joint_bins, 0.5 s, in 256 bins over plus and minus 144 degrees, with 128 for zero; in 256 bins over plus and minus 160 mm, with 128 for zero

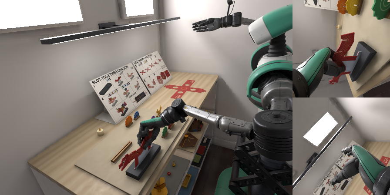R joints 27 112 24 135 -116 58 -23, 469 -229 492, 82 56 -14, 56 -83 -2, 96, tips 15 -12 123, 21 106 124, 4 106 125, -13 107 122, -28 104 102. L joints 42 92 -46 123 27 -65 29, 487 481 89, 11 70 -70, -99 13 -3, 0, tips 14 -38 124, 23 -53 125, 7 -51 126, -10 -43 56, -22 -42 51. Torso joints 226. Base. Camera 155 942 580, 49 -76 -43, -86 -50 -10

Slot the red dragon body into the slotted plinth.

128 128 128 128 128 128 128 255 128 128 128 128 128 128 128 128 128 128 128 128 128 128 128 128 128 128 128 127 128 128 0 129 128 127 128 128 128 128 128 128 128 128 128 128 128 128 128 128 128 128
